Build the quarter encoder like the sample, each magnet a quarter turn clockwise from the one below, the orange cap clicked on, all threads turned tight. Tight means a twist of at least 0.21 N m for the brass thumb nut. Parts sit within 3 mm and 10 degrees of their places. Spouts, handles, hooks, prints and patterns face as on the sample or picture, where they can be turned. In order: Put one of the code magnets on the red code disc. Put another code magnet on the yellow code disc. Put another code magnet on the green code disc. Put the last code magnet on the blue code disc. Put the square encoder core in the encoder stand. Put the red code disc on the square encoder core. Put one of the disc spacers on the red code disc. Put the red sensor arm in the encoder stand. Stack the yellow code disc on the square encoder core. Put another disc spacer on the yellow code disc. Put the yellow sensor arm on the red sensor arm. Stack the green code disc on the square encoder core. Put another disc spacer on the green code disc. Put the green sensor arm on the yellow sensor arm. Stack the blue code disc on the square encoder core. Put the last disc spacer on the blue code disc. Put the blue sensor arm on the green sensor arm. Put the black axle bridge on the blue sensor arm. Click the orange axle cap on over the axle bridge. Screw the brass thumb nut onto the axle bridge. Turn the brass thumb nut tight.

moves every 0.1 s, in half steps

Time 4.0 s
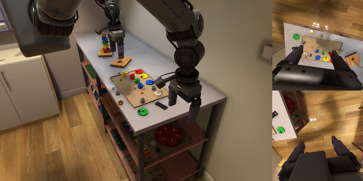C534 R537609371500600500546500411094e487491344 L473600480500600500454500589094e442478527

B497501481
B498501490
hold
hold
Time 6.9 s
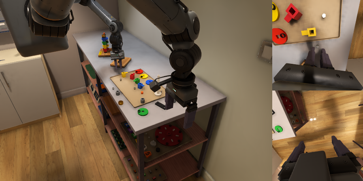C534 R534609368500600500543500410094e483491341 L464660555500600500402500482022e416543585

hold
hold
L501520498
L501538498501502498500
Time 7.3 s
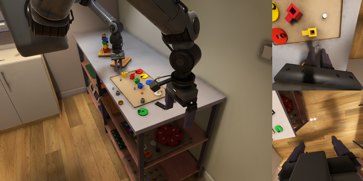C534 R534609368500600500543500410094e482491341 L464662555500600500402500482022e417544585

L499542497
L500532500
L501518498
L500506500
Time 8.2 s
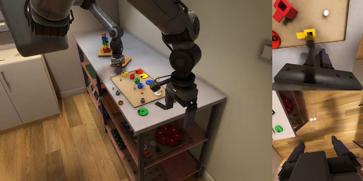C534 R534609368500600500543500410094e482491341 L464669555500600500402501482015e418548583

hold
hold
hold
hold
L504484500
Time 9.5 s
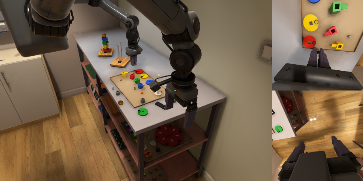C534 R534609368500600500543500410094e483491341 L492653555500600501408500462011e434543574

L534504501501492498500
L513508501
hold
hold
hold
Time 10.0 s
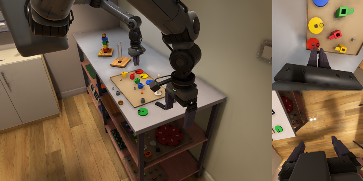C534 R534609368500600500543500410094e482491341 L497654555501600501409501458011e437544572

L500510500494500498500
L500522500489500495500
L500534500483500493500
L500540500478500491500
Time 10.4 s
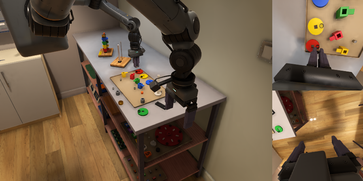C534 R534609368500600500543500410094e482491341 L497658555504600493409501458011e434547573

L500534500481500492500
L500524500487500495500
L501516498490500494500
L499512502491500494500
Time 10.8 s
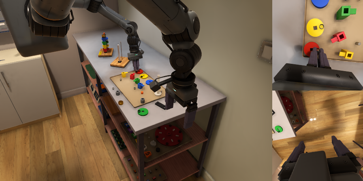C534 R534609368500600500543500410094e482491341 L497664555509598482409500458011e431552575

L498506506
L498502504500500500500
L499502502512500507500
L499502497525500512500
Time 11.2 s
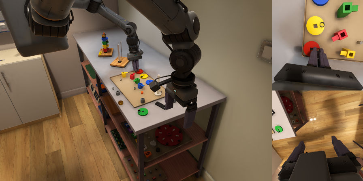C534 R534609368500600500543500410094e483491341 L496665556508598483409500458011e431552574

L504504495528500511500
L502506496524500510500
L500504500
L502500501504500502500
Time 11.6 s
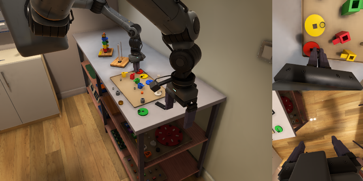C534 R534609368500600500543500410094e483491341 L497666555501600500409501458011e438552568

hold
hold
L500500500500500500510
hold
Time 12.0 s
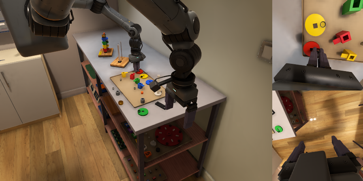C534 R534609368500600500543500410094e482491341 L497666555501600500409501458011e438552568

hold
hold
hold
hold
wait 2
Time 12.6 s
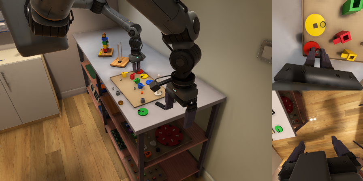C534 R534609368500600500543500410094e482491341 L497666555501600500409501458021e438552568

L495484496500498500500
L486468486500496500503
L464468466500488500500
L439480443499482502500
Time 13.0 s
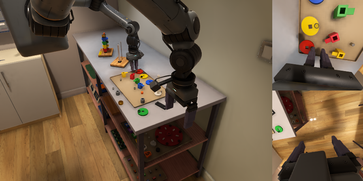C534 R534609368500600500543500410094e482491341 L491661549501600500412501452022e435549572

L428486432499478502500e473492524
L427488429499478502500
L428488432500478500500
L430492434500480500500
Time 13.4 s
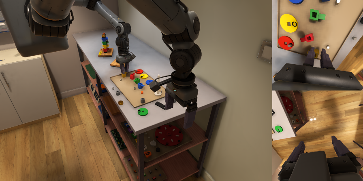C534 R534609368500600500543500410094e482491341 L477658536500600500420500440024e430548576

L449502451499484502500
L473512472499490502500
L488510487
hold
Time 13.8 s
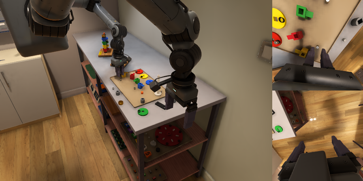C534 R534609368500600500543500410094e482491341 L469659528500600500425500434024e429551576

hold
hold
L502520501
L502538501
L498540499
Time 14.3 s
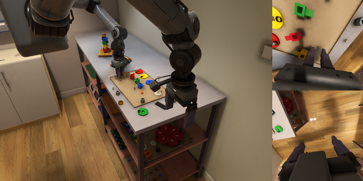C534 R534609368500600500543500410094e482491341 L469663528500600500425500434024e429554575

L500532500
L500520500
hold
hold
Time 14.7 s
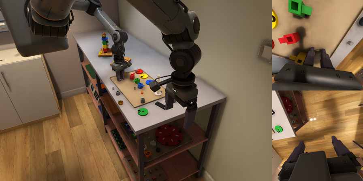C534 R534609368500600500543500410094e482491341 L469668528500600500425500434024e429556574

L500500500500500500477
hold
hold
hold
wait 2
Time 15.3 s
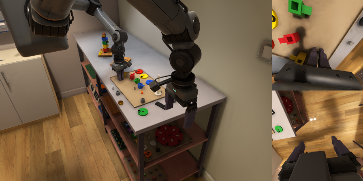C534 R534609368500600500543500410094e482491341 L469668528500600500425500434011e429556574

hold
hold
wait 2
L504480502
L512460503
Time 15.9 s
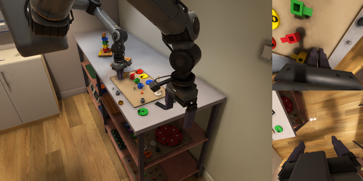C534 R534609368500600500543500410094e482491341 L470665529500600500425500434011e429555575

L541450510
L571450516
L592458518
L599472521
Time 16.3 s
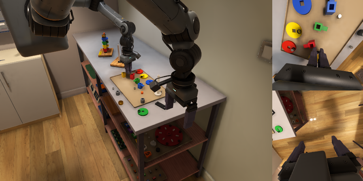C534 R534609368500600500543500410094e482491341 L486655532500600500425500434011e435549572

L601478522
L597480522
L571492516
L542508508
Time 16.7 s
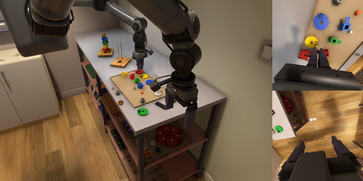C534 R534609368500600500543500410094e483491341 L504653536499600500425499434011e445548563

L518510503
hold
hold
hold
L500510500495500496500
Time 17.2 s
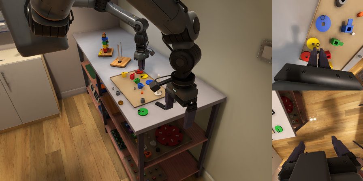C534 R534609368500600500543500410094e482491341 L506654536500600500425500434011e446549561

L500522500490500492500
L497534501487500488500
L500540500485500485500
L500534500486500488500
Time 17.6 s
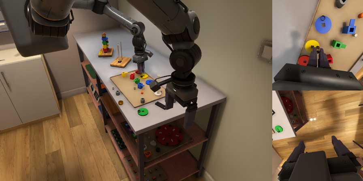C534 R534609368500600500543500410094e482491341 L506659536506599492425500434011e441553565

L500524500489500491500
L500516500490500492500
L497512501492500493500
L497506503
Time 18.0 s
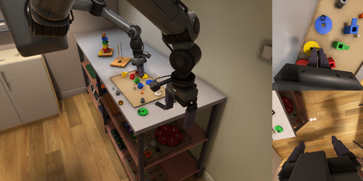C534 R534609368500600500543500410094e482491341 L505665536514598483425500434011e436557569

L497504503502500501500
L499504502511500511500
L501502498520500519500
L504502495522500520500
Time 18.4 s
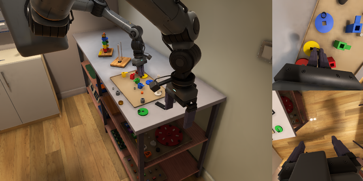C534 R534609368500600500543500410094e482491341 L505665537507599491425499434011e441556564

L503506499519500516500
L500504500511500509500
hold
hold
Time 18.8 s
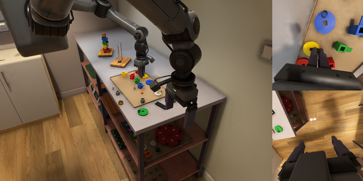C534 R534609368500600500543500410094e483491341 L506666536500600500425500434011e447556557

hold
hold
L500502500500500500510
hold
hold
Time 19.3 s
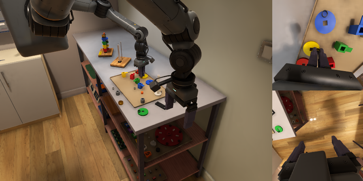C534 R534609368500600500543500410094e482491341 L506666536500600500425500434016e447556557

hold
L500500500
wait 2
L496482498
L490466494500498500503
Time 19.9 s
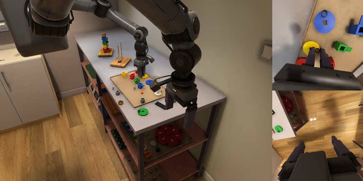C534 R534609368500600500543500410094e482491341 L505665536500600500425500434021e447555558

L469462481500494500500e485472531
L442468461500490500500
L425484452500488500500
L420498448499488502500
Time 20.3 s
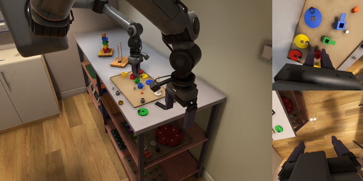C534 R534609368500600500543500410094e482491341 L494658529501600500430500429024e442551565

L416504446499488502500
L418504447500488500500
L416506446500488500500
L417506444500488500500
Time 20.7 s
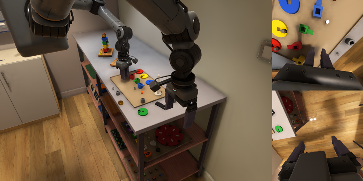C534 R534609368500600500543500410094e482491341 L475659517500600500437500423024e436555569

L418506447499486502500
L423506451499488502500
L440504462500492500500
L460502475500494500500e502508494
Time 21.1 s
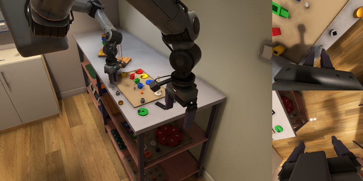C534 R534609368500600500543500410094e482491341 L459660507501600500444500417024e434560569

L481502488
L495500496
hold
L500500500
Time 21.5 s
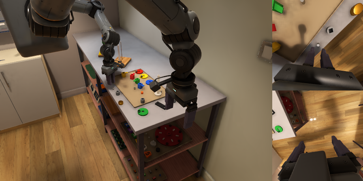C534 R534609368500600500543500410094e482491341 L457660505500600500445500417024e435560568

L500504500
L500520500
L500536500
L500540500
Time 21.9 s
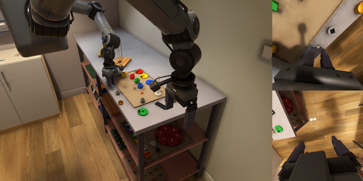C534 R534609368500600500543500410094e482491341 L457664505500600500445500417024e435563568

L500534500
L500518500
hold
L500500500
L500500500500500500477
hold
L500500500
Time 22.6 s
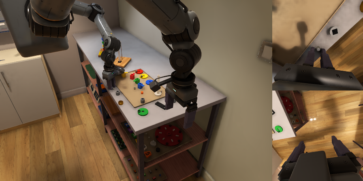C534 R534609368500600500543500410094e482491341 L456669505500600500445500417024e434565567

hold
hold
hold
hold
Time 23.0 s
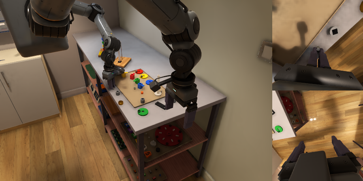C534 R534609368500600500543500410094e482491341 L456669505500600500445500417011e434565567

hold
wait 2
L502482496
L506462490
L526454468
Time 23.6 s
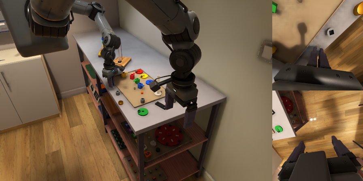C534 R534609368500600500543500410094e482491341 L458664503500600500445500417011e435563567

L544458440
L553470422
L558482416e570482418
L561488415e569472411
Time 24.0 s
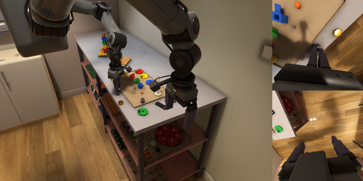C534 R534609368500600500543500410094e482491341 L470658486500600500445500417011e448560553

L562488417e555482412
L560488417
L559488414
L559488414
